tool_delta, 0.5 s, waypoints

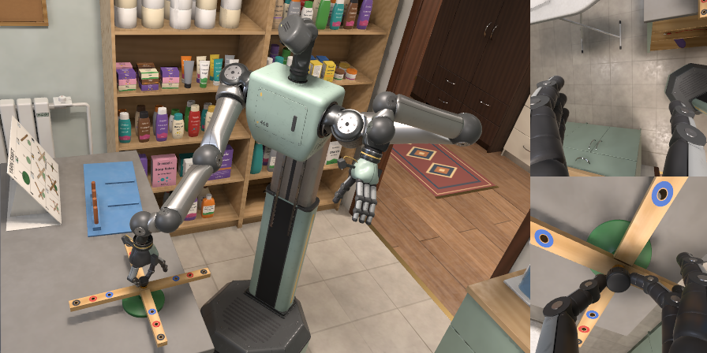R -230 1202 1106, 0 100 0, 55 0 84, 26, tips 0 -23 145, 23 78 145, 0 20 146, -23 78 145. L 356 801 1078, -21 91 -36, -30 29 91, 126, tips 0 76 145, 23 -74 147, 0 -74 147, -23 -74 147. Base. Camera 2151, 8 56 83, 99 -14 0

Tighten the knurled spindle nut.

R499500501500500500512t500494500i500501500m500506500r500501500 L500500500500500500500 B500500500
